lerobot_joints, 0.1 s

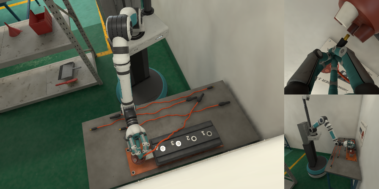R joints 34 52 99 157 63 116, 747 -357 1024, 97 -24 0, 23 94 26, 4, tips 0 -6 142, 9 -13 145, 13 6 145, 3 9 141, -8 1 142. Torso joints 704. Base. Camera 853 -335 1828, -42 16 -89, 52 85 -9
{"j1.pos": 33.9, "j2.pos": 51.7, "j3.pos": 99.2, "j4.pos": 157.3, "j5.pos": 62.9, "j6.pos": 115.8, "grip.pos": 2, "thumb_x.pos": 0.0, "thumb_y.pos": -5.8, "thumb_z.pos": 142.4, "index_x.pos": 9.4, "index_y.pos": -12.8, "index_z.pos": 145.0, "middle_x.pos": 13.2, "middle_y.pos": 5.7, "middle_z.pos": 144.7, "ring_x.pos": 3.2, "ring_y.pos": 9.2, "ring_z.pos": 141.4, "little_x.pos": -7.8, "little_y.pos": 1.4, "little_z.pos": 142.3, "t1.pos": 703.7, "forward.pos": 0.0, "left.pos": 0.0, "turn_left.pos": 0.0}

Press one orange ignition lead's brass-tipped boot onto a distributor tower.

{"j1.pos": 33.9, "j2.pos": 51.7, "j3.pos": 99.3, "j4.pos": 157.3, "j5.pos": 63.0, "j6.pos": 115.8, "grip.pos": 0, "thumb_x.pos": 0.0, "thumb_y.pos": 0.4, "thumb_z.pos": 138.2, "index_x.pos": -5.9, "index_y.pos": 2.3, "index_z.pos": 133.5, "middle_x.pos": -3.2, "middle_y.pos": -4.8, "middle_z.pos": 134.2, "ring_x.pos": 3.2, "ring_y.pos": -3.9, "ring_z.pos": 135.0, "little_x.pos": 4.5, "little_y.pos": 0.7, "little_z.pos": 134.9, "t1.pos": 703.7, "forward.pos": -0.2, "left.pos": 0.0, "turn_left.pos": 0.0}
